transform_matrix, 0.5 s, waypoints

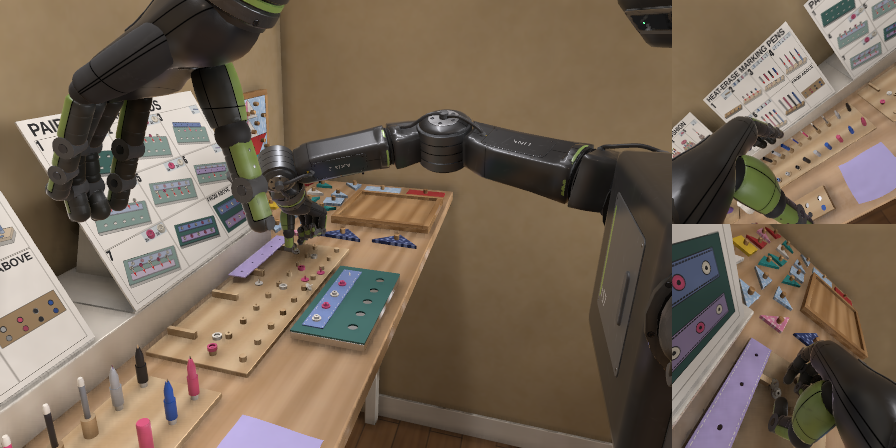R 618 -345 18, 0 0 -100, -5 -100 0, 8, tips 18 30 107, 18 63 108, 6 43 74, -10 40 66, -21 39 59. L 424 285 327, 0 0 -100, -100 0 0, 96, tips 15 12 123, 21 -106 124, 4 -106 125, -13 -107 122, -28 -104 102. Base. Camera 214 566 435, 31 -89 -34, -94 -33 0
right matrix: 0.999 -0.050 0.004 0.618 -0.050 -0.999 0.000 -0.345 0.004 0.000 -1.000 0.018; gripper: 0.008; thumb: 0.018 0.030 0.107; index: 0.018 0.063 0.108; middle: 0.006 0.043 0.074; ring: -0.010 0.040 0.066; little: -0.021 0.039 0.059
left matrix: 0.000 -1.000 -0.002 0.424 -1.000 0.000 -0.001 0.285 0.001 0.002 -1.000 0.327; gripper: 0.096; thumb: 0.015 0.012 0.123; index: 0.021 -0.106 0.124; middle: 0.004 -0.106 0.125; ring: -0.013 -0.107 0.122; little: -0.028 -0.104 0.102
base: 0.000 0.000 0.000

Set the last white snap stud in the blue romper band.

right matrix: 0.999 -0.050 0.005 0.618 -0.050 -0.999 0.000 -0.344 0.005 0.000 -1.000 0.008; thumb: 0.018 0.031 0.106
left matrix: 0.000 -1.000 -0.002 0.424 -1.000 0.000 -0.002 0.285 0.002 0.002 -1.000 0.327
